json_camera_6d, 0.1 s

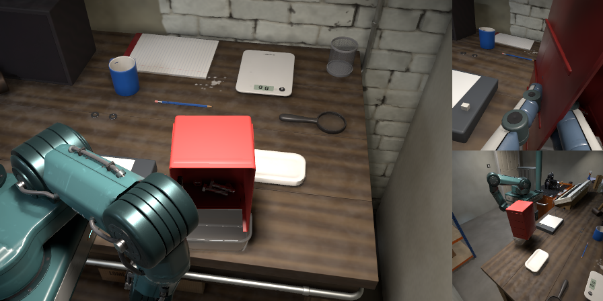R -113 78 917, 3 -64 77, 98 -15 -16, 0, tips 0 9 125, 10 22 132, -10 17 132. Camera 897, -1 -69 -72
{"arm": {"position": [-0.113, 0.078, 0.917], "rotation": [-0.220, -0.756, -0.617, 0.975, -0.153, -0.160], "gripper": 0.000, "thumb": [0.000, 0.009, 0.125], "index": [0.010, 0.022, 0.132], "middle": [-0.010, 0.017, 0.132]}}

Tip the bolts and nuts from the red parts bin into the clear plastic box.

{"arm": {"position": [-0.112, 0.080, 0.911], "rotation": [-0.232, -0.710, -0.665, 0.972, -0.149, -0.180], "gripper": 0.000, "thumb": [0.000, 0.051, 0.084], "index": [0.010, -0.029, 0.111], "middle": [-0.010, -0.030, 0.110]}}
